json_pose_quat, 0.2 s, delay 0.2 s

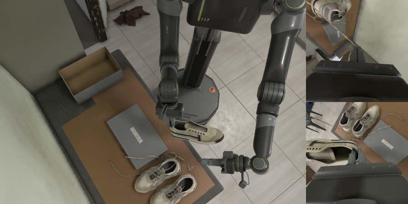R 559 -127 326, 36 19 -92, -2 -98 -21, 7. L 690 38 329, 5 -91 -42, 53 -33 78, 2. Camera 902 -157 1381, -38 -6 -92, -19 98 2
{"right": {"position": [0.559, -0.127, 0.326], "rotation": [0.101, -0.978, 0.031, -0.180], "gripper": 0.007}, "left": {"position": [0.690, 0.038, 0.329], "rotation": [0.525, 0.805, 0.244, -0.128], "gripper": 0.002}}

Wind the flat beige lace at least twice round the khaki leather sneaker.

{"right": {"position": [0.559, -0.126, 0.326], "rotation": [0.104, -0.978, 0.032, -0.180], "gripper": 0.000}, "left": {"position": [0.691, 0.034, 0.331], "rotation": [0.525, 0.807, 0.239, -0.129], "gripper": 0.000}}
